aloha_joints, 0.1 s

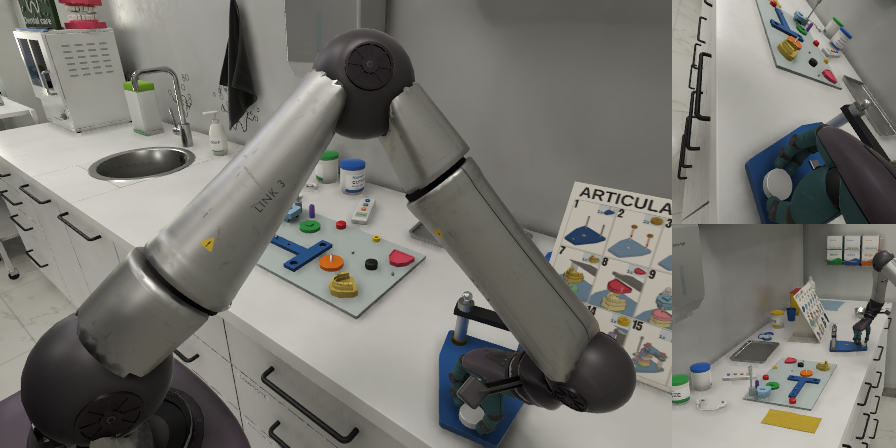R joints 19 52 -40 100 71 76 -146, 418 -230 31, -2 2 -100, 60 80 1, 30, tips 14 24 124, 24 69 125, 6 70 125, -10 43 56, -22 42 51. Torso joints 680. Base. Camera -3 -321 549, 68 56 -48, 63 -78 -1
[0.323, 0.902, -0.692, 1.738, 1.237, 1.321, -2.552, 0.31, 0.014, 0.024, 0.124, 0.024, 0.069, 0.125, 0.006, 0.070, 0.125, -0.010, 0.043, 0.056, -0.022, 0.042, 0.051, 0.680, 0.000, 0.000, 0.000]

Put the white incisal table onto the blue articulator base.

[0.322, 0.902, -0.692, 1.739, 1.237, 1.322, -2.552, 0.29, 0.014, 0.025, 0.124, 0.024, 0.070, 0.125, 0.006, 0.071, 0.125, -0.010, 0.043, 0.056, -0.021, 0.041, 0.052, 0.680, 0.000, 0.000, 0.000]
